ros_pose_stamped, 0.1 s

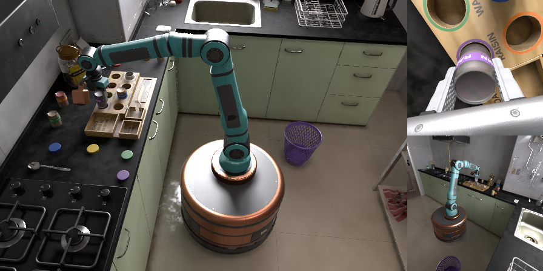R 7 679 905, 0 0 -100, -19 -98 0, 45. Base. Camera -1121 21 1953, 68 9 -73, 15 -99 2
pose: {position: {x: 0.0074, y: 0.6787, z: 0.9048}, orientation: {x: 0.995, y: -0.096, z: 0.001, w: 0.001}}
gripper: {position: 0.0454}
base: {forward: 0.0000, left: 0.0000, turn_left: 0.000}

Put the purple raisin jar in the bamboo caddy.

pose: {position: {x: 0.0072, y: 0.6789, z: 0.8866}, orientation: {x: 0.995, y: -0.096, z: 0.001, w: 0.001}}
gripper: {position: 0.0437}
base: {forward: 0.0000, left: 0.0001, turn_left: 0.000}
